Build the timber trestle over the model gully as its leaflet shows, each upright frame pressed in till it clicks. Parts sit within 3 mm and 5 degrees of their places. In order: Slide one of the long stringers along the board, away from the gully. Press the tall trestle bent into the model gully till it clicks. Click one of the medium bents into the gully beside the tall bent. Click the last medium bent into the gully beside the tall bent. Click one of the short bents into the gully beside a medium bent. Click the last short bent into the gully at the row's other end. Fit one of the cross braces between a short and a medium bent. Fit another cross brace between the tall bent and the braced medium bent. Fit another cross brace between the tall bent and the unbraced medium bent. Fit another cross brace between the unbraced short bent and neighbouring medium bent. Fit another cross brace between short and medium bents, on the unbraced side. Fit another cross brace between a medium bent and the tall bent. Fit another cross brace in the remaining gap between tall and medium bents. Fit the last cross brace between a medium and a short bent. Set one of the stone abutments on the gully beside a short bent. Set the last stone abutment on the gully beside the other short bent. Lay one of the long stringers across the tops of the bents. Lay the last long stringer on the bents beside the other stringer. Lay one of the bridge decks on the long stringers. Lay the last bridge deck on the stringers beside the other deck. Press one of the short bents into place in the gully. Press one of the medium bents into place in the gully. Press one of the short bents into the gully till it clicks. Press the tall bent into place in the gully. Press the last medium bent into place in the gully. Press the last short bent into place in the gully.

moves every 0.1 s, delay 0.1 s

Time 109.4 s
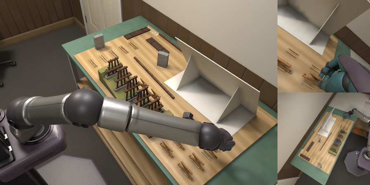C548 R569692359500600500582500557001t515539625i522556625m504555624r490540566l479539559e465614345

hold
R492491508
R485483517
R475474529499500499500
R467468538
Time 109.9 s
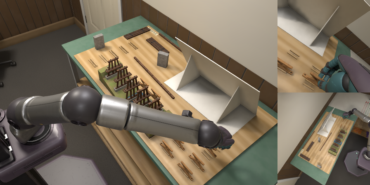C548 R568690361500600500582500557001t515539625i522556625m504555624r490540566l479539559e463611346

R462465544499499500500
R459463546
R458464547
R457464547499499501500
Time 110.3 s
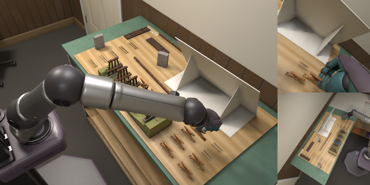C548 R557680374500600499582500557001t515539625i522556625m504555624r490540566l479539559e453598352

R457465548
R457467549
R456470550
R455474551
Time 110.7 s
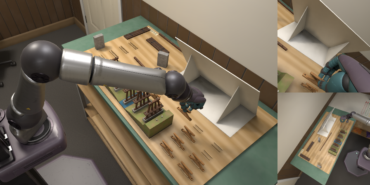C548 R544668390500600498582501558001t515539625i522556625m504555624r490540566l479539559e441586361

R454477552499499500500
R454481552
R453485553
R453489553499499501500
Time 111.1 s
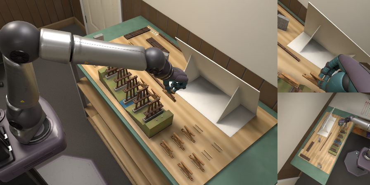C548 R529661407500600497581501558001t515539625i522556625m504555624r490540566l479539559e428579369

R452493554
R453496554
R452499554500499501500
R453501553
